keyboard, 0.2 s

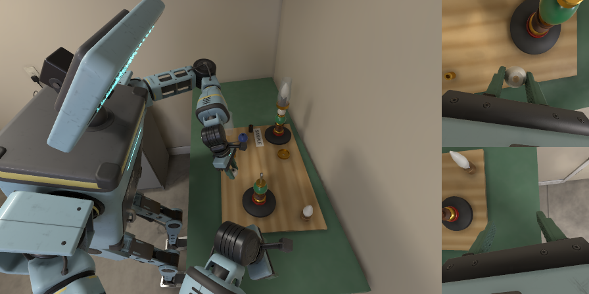R 77 644 165, 40 91 9, 20 1 -98, 76. L -8 710 504, 29 95 -10, -35 0 -94, 36. Base. Camera 1598, -6 74 67, 100 8 0

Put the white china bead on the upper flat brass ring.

L> d24 r36 s19 e1 x5
